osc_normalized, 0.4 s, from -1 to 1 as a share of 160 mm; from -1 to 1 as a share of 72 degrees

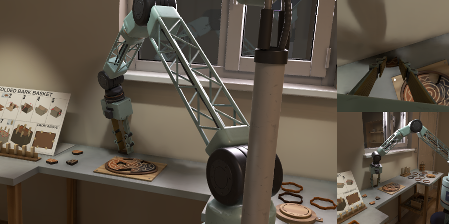R 648 -689 42, -11 -25 -96, -91 42 0, 49. Base. Camera -64 946 586, 29 -93 -21, -95 -31 5

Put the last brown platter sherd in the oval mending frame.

[-0.172, 0.378, 0.174, -0.002, 0.005, 0.071, 0.48, 0.000, 0.000, 0.000]
